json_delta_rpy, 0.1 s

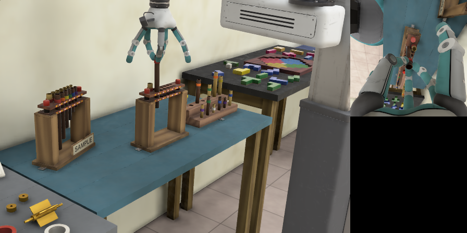R 489 137 906, 0 0 -100, 88 -47 0, 11, tips 0 -13 145, 89 -29 145, 8 11 146, -7 11 145, -89 -29 145. Base. Camera -609 1001 1223, 71 -61 -34, -64 -77 5

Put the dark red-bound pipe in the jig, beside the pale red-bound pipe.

{"arm": {"position": {"x": -0.1, "y": -0.9, "z": -17.8}, "grip": 0.00}}
